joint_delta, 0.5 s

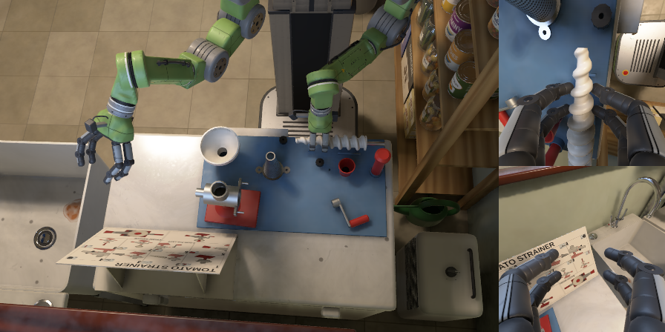R joints 30 -3 83 66 36 -111 126, 572 -483 408, 71 -41 -57, -50 -87 0, 64, tips 18 -40 147, 18 40 146, -18 40 146, -18 -40 146. L joints -39 -52 72 90 34 -123 79, 343 34 60, 24 0 -97, -97 0 -24, 22, tips 18 19 144, 18 -19 145, -18 -23 146, -18 23 146. Torso joints 745. Base. Camera 916 -2 1424, -33 -12 -94, -7 99 -10

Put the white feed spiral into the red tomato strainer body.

R500500500500500500500501t500500500i500500500m500500500r500500500 L499489534498521462520486t500476488i500537479m500542476r500459478 B500500500
